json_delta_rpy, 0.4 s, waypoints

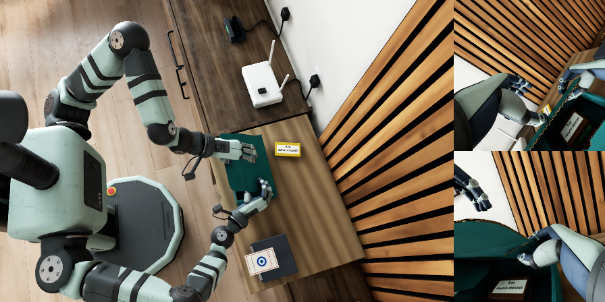R 584 -31 124, 24 94 -25, 94 -17 28, 12, tips 12 27 104, 18 49 105, 4 54 105, -10 63 103. L 537 16 213, 42 -6 -91, -89 17 -42, 61, tips 12 -4 104, 18 -77 105, 3 -77 105, -10 -77 103. Base. Camera 450 -268 1135, 5 33 -94, 99 -15 0

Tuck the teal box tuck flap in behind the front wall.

{"right": {"position": {"x": -0.3, "y": 1.0, "z": -0.8}, "rotation": {"roll": 0.1, "pitch": 0.2, "yaw": 0.0}, "grip": 0.00, "thumb": {"thumb_x": 3.3, "thumb_y": 8.5, "thumb_z": -2.1}, "index": {"index_x": 0.0, "index_y": -1.2, "index_z": -1.0}, "middle": {"middle_x": 0.0, "middle_y": -2.9, "middle_z": -0.9}, "ring": {"ring_x": 0.0, "ring_y": -4.0, "ring_z": -1.0}}, "left": {"position": {"x": -16.0, "y": -1.9, "z": -33.0}, "rotation": {"roll": 0.0, "pitch": 0.1, "yaw": 0.0}, "grip": 0.78, "thumb": {"thumb_x": 0.8, "thumb_y": 2.7, "thumb_z": 0.0}, "middle": {"middle_x": -0.2, "middle_y": -0.1, "middle_z": 0.0}, "ring": {"ring_x": 0.0, "ring_y": 0.2, "ring_z": 0.0}}, "base": {"forward": 0.0, "left": 0.1, "turn_left": 0.0}}
